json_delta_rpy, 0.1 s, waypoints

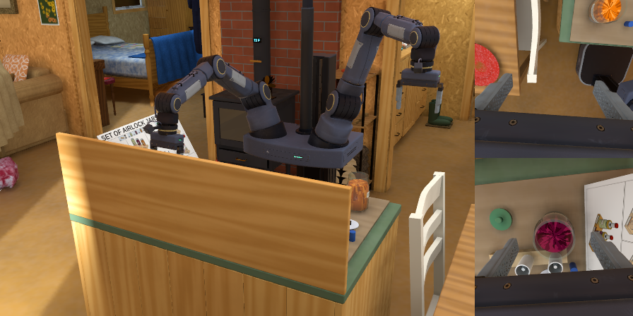R 698 -195 165, 17 0 -99, 0 -100 0, 98. L 268 526 355, 0 0 -100, 0 -100 0, 110. Base. Camera 1903 857 783, -79 -50 -35, -52 85 -3

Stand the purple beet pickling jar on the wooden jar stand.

{"right": {"position": {"x": -4.9, "y": 0.3, "z": -43.9}, "rotation": {"roll": 0.0, "pitch": 0.2, "yaw": 0.0}}, "left": {"position": {"x": -0.2, "y": 0.4, "z": -0.1}, "rotation": {"roll": 0.0, "pitch": -0.1, "yaw": 0.0}}, "base": {"forward": 0.7, "left": 0.4, "turn_left": 0.0}}
